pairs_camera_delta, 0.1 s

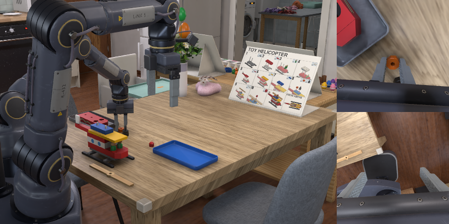R -16 -42 1173, 0 95 32, 50 28 -82, 110. L -203 69 1909, 0 95 32, 100 -2 7, 25. Base. Camera 693, 0 -95 -32

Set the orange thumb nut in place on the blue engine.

L: position x=+0 y=-5 z=-3 rotation rx=-0.1 ry=-1.9 rz=-0.6 grip=-10 | base forward=+0 left=+0 turn_left=+0.0
